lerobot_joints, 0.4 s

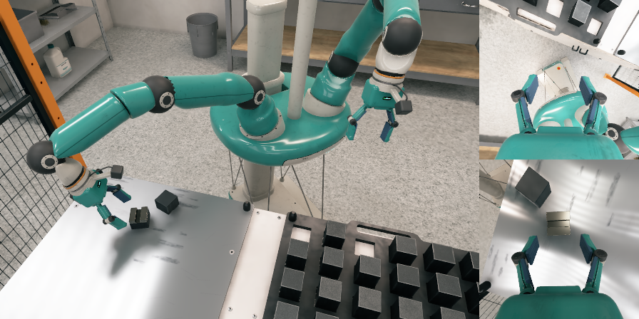R joints 74 42 41 12 100 -141, 247 -675 52, 18 43 -88, 92 -39 0, 74. L joints -42 36 72 -12 74 18, 460 -98 221, 10 -17 -98, -46 -88 10, 74. Torso joints 531. Camera 856 -659 747, -63 34 -70, 48 88 -1
{"right_j1.pos": 74.2, "right_j2.pos": 41.7, "right_j3.pos": 40.7, "right_j4.pos": 12.1, "right_j5.pos": 100.3, "right_j6.pos": -141.3, "right_grip.pos": 77, "left_j1.pos": -42.4, "left_j2.pos": 36.3, "left_j3.pos": 72.2, "left_j4.pos": -12.2, "left_j5.pos": 74.5, "left_j6.pos": 18.1, "left_grip.pos": 77, "t1.pos": 531.1}

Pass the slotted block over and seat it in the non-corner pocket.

{"right_j1.pos": 73.5, "right_j2.pos": 39.4, "right_j3.pos": 51.0, "right_j4.pos": 11.7, "right_j5.pos": 92.1, "right_j6.pos": -143.0, "right_grip.pos": 77, "left_j1.pos": -42.4, "left_j2.pos": 36.3, "left_j3.pos": 72.2, "left_j4.pos": -12.2, "left_j5.pos": 74.5, "left_j6.pos": 18.1, "left_grip.pos": 77, "t1.pos": 531.1}
